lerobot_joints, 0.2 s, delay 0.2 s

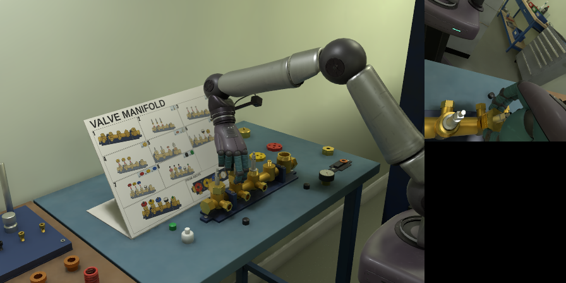R joints -16 40 -8 69 27 101 -143, 501 158 86, 0 0 -100, -87 49 0, 27, tips 15 25 124, 23 67 125, 7 68 125, -10 43 56, -22 41 51. Torso joints 604. Base. Camera -217 966 632, 65 -65 -38, -71 -70 -1
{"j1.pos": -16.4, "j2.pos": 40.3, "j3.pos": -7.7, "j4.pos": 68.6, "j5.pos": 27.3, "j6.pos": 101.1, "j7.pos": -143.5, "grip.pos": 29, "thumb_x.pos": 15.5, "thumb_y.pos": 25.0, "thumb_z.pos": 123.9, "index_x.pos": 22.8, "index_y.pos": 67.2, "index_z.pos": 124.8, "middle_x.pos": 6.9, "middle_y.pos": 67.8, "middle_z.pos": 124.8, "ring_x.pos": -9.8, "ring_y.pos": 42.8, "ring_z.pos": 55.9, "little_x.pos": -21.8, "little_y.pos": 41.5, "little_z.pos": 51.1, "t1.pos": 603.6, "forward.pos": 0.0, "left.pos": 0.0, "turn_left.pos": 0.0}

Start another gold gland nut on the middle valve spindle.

{"j1.pos": -15.6, "j2.pos": 38.3, "j3.pos": -8.6, "j4.pos": 71.8, "j5.pos": 31.1, "j6.pos": 97.1, "j7.pos": -137.8, "grip.pos": 13, "thumb_x.pos": 16.4, "thumb_y.pos": 50.0, "thumb_z.pos": 115.9, "index_x.pos": 21.8, "index_y.pos": 54.7, "index_z.pos": 120.8, "middle_x.pos": 6.0, "middle_y.pos": 54.4, "middle_z.pos": 119.8, "ring_x.pos": -9.9, "ring_y.pos": 43.1, "ring_z.pos": 55.7, "little_x.pos": -21.2, "little_y.pos": 41.1, "little_z.pos": 51.5, "t1.pos": 603.6, "forward.pos": 0.0, "left.pos": 0.0, "turn_left.pos": 0.0}
